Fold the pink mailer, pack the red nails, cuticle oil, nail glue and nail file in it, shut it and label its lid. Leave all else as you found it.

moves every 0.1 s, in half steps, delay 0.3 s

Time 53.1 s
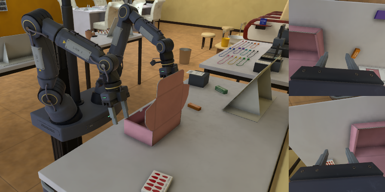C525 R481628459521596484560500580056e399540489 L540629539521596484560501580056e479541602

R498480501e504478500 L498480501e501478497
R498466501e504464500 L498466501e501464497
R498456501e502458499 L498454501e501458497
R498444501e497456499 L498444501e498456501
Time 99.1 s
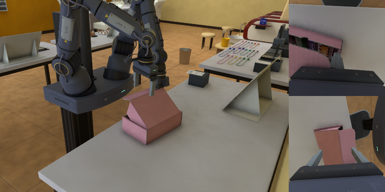C525 R504610495495600507431492572095e437512489 L526640525509596475559515579000e500514570

hold
hold
R494522513500518500500
R490544523500532500492
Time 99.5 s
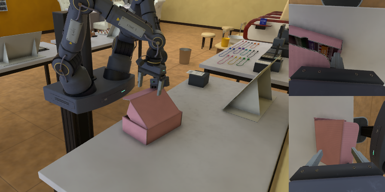C525 R509612499491599507420489559095e446516489 L526640525509596475559515579000e500514570

R490548519498524501500
R497538508497508499477
R501536502492502490500
R503534497485500482478
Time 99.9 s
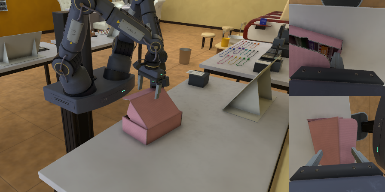C525 R508618502492599508430489570095e447516490 L526640525509596475559515579000e500514570

R508530493479500478500
R506526493476500477492
R506522493476500477500
R506520493477500479490
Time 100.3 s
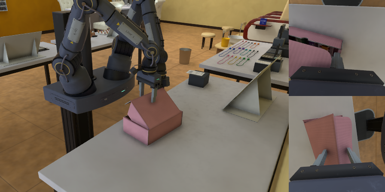C525 R507624502500600501430499571066e449516492 L526640525509596474560516579000e501515571

R508518493479500480500
R506518493482500481500
R507520491486502486495
R509520490489502489500
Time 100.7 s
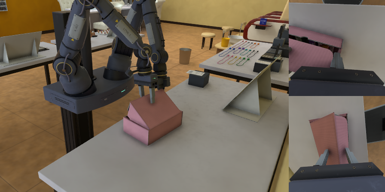C525 R508627502514598485431521570054e448513499 L527640524509596474560516579000e502515571

hold
hold
hold
R505526492491502493490
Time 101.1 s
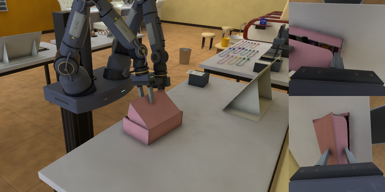C525 R508627502522595478433531568051e447511506 L527640524509596473560517578000e503515571

R502534495487502488510
R496544501487502490508
R493548505493502494515 L488514513
R490546506508502510500 L492500514
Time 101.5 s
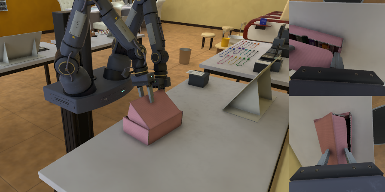C525 R508628502526593475435536566048e447510509 L527640524509596472560517578000e503515572

R502500499500500500500 L502500499500500500500
hold
hold
R497502499503500501486
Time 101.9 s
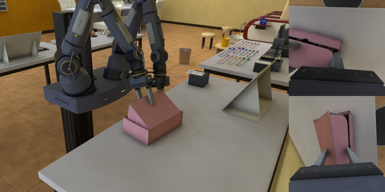C525 R508630502528591471437541566060e450511518 L526640526508596473560517578000e503515572

hold
hold
hold
hold
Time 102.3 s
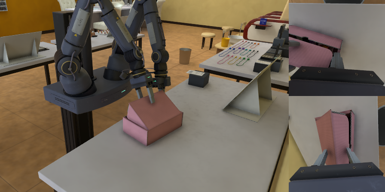C525 R508629502531590469437544564062e448510519 L527640524508596472560518578000e504515573

R498500501501500502512 L506504500504508499500
L513502499506516498500
L518504497507518497500
R496502501 L516506498507518497500
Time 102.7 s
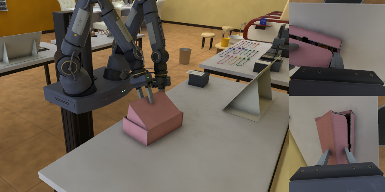C525 R508629502531590469437543564050e448510519 L527640524508596472561517578000e503515573

R499502496507500508500 L509512496
R501504491515500516500 L504520500
R502504489520502518500 L502524499
R502506489518502519494 L503528501502500499500
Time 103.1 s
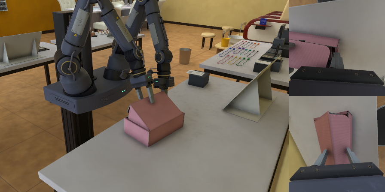C525 R508629502530591470436542565062e448510518 L530640523506597476570513570000e505516572

R505506490508500510500
R505506492499500496489
R506504493493500492500 L503528501
R505502496493500492495
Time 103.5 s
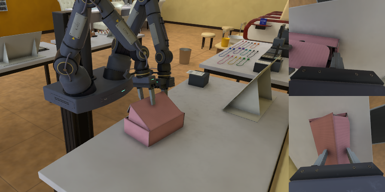C525 R508629500518597481433526569062e449512504 L530640523506597475571514570000e506516572

R505502496493500494500
R505502496496500495500
R505502496497500497500
hold
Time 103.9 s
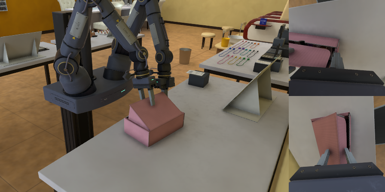C525 R509630499523595477434532568049e450512506 L530640523505597475571514570000e506516572

hold
R503500497
R503502497
R499508498494500496500
R496514501490500491500
R493520505487500488500 L503522501
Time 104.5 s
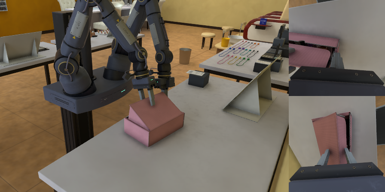C525 R509630499524594476434534567049e450512508 L530640523505597475571514570000e506516572

R493520505490500491513 L505514502
R490516508507500506500 L510502509
R485510512522500524532 L517488517
R481508512529502530500 L526466533503500497500
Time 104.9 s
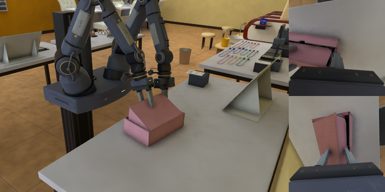C525 R508633500529591470437542565050e452512518 L530640523505597476571514570000e506516572

R478508520528500528538 L531446546505500496500
R479512523524500523500 L529442553505500496500
R482518520521500520500 L528450549503500497500
R488520513519500516500 L518472529
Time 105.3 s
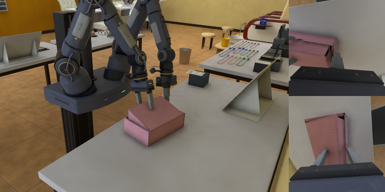C525 R506635502518596481433527569073e452514506 L534637527506597477571512570000e506514576

R494520507516500513500
R496520501511500511500
R498518501507500506500 L498500501
R498512501
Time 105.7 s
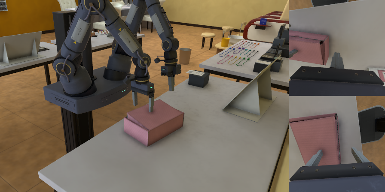C525 R503638506505600495431507572096e454518495 L540627536508597479571510570000e502510587

hold
hold
hold
hold
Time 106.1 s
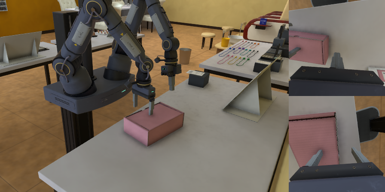C525 R503641506500600500431500572096e457520491 L540627536508597479571509570000e502510587

hold
hold
L499498498
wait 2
L498500501
hold
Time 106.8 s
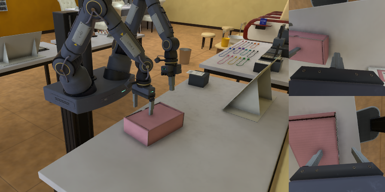C525 R503641506501600500431501572096e457520492 L540627536508597479571509570000e502510587

R498502501 L507498519504506494530
R498496501 L523494549509516486500
R498488501 L539490579515526477500
R498478501 L553486604519534471500
R499474503 L558484615522538468500
R498472501 L562484620524538467500
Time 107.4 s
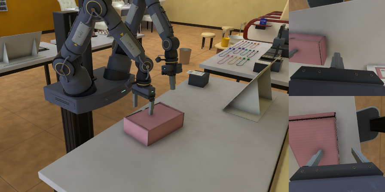C525 R503641506500600500431500572096e456520492 L542627541512598482575504566000e501509589

R498472501 L564484621525540465500
R498474501 L563484617523538465500
R498484501 L561484612519536467500
R498498501 L560484610515534468500
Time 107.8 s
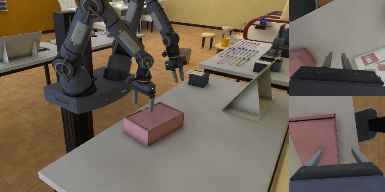C525 R503636506500600501431499572096e453518491 L555624564529595490587477543030e498507599

R498506501 L556486605512532470500
L552486600507528469500
L552486594504526471500
L550486590502524473500
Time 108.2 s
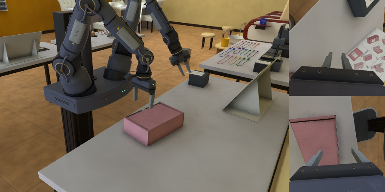C525 R502633506500600501430499572096e451517491 L568621587549587492587452514030e496506608

L547488587501522476500
L544488586499522477500
L544486584499524475500
L543486582499524475500
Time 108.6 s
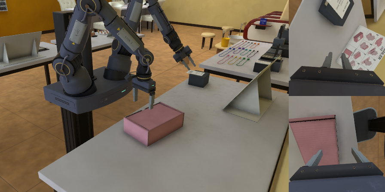C525 R503633506500600501431499572096e451517491 L579618607564575483576435496030e500508613

L543486582499522475500
L542486580497522475500
L537486578498522477500
L531488567499520481500
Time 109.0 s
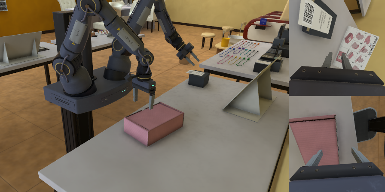C525 R503633506500600501431499572096e451517491 L589616626572563471562423484030e514515612

L520492546499514486500
L508494520
hold
hold
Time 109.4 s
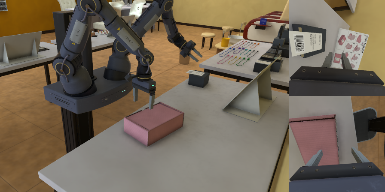C525 R503633506500600501430499572096e451517491 L598614642575552458546414477030e529527619

L497498499
hold
hold
R497500497
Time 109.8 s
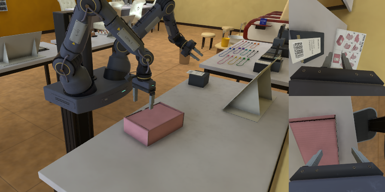C525 R502633506500600501430499572096e451517491 L599613645575549456542413476030e531529621

hold
hold
hold
B496500500
B484499499
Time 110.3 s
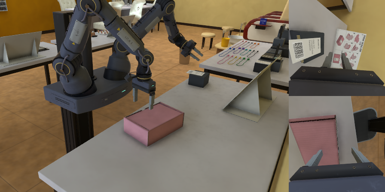C525 R502634506500600501430499572096e451517491 L599613645575549456543413476030e531529621

B468499497
B455499496
B449499497
B449499497
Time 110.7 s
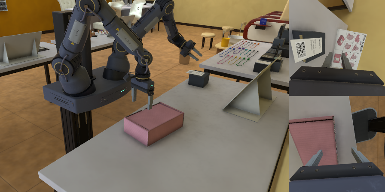C525 R499634507499600501431499572096e449517492 L597614646575549456543413476030e528529622

B458499497
B471499498
hold
hold
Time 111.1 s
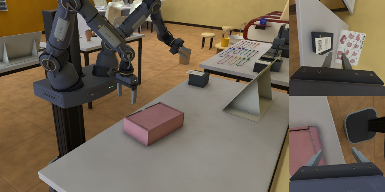C525 R480633519500600500431500573096e431517504 L579613657575549455542413476030e512529633

hold
hold
L494496502
hold
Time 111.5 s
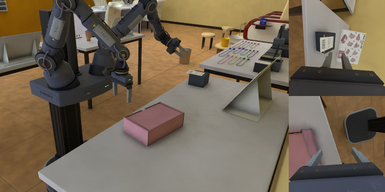C525 R477634521500600501432499573096e425517508 L576613659575549455542413475030e506529636

hold
hold
L496540500
L496580502503500501500
L497594503
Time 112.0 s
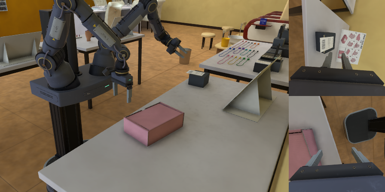C525 R476634522500600501432499573096e425517508 L575613659575549455542413475030e506529636

L496582502
L494550500
L496516500
hold
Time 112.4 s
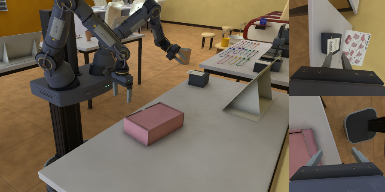C525 R477634522500600501432499573096e425517507 L575627659574550455543413474030e513538638

hold
hold
hold
hold
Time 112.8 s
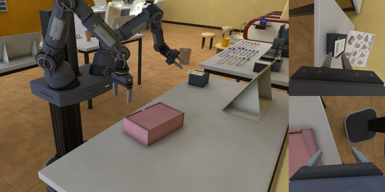C525 R476634522500600501432499573096e425517507 L575634659575550456543413474030e516543640

hold
L498496501
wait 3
L522514485
L545532473
L552538468
L540528475500500500500
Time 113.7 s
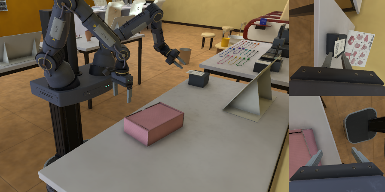C525 R476634522500600501432499573096e425517507 L575633660575550456543413474030e516543639

L522514485
hold
hold
L496496500500500500470
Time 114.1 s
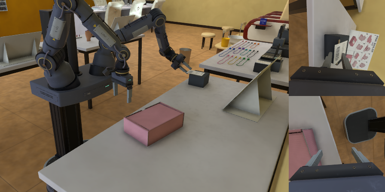C525 R477634522500600501432499573096e425517507 L586641654574550455543413474030e520549637

hold
L497498499
hold
hold
hold
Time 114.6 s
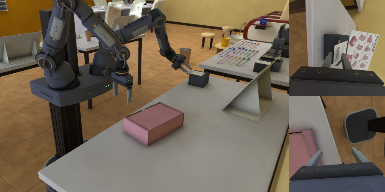C525 R476634522500600501432499573096e425517508 L586641653574550455543413474029e521550637

hold
hold
hold
R522486480500524500460 L491498504
